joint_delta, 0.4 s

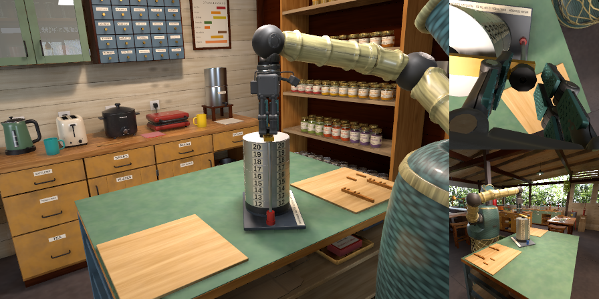R joints 119 23 96 101 -60 -100 -150, 593 75 327, 0 1 -100, -79 61 1, 41. Torso joints 538. Camera -212 561 529, 88 -38 -27, -41 -91 -6

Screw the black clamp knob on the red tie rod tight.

R500500500501501500500479
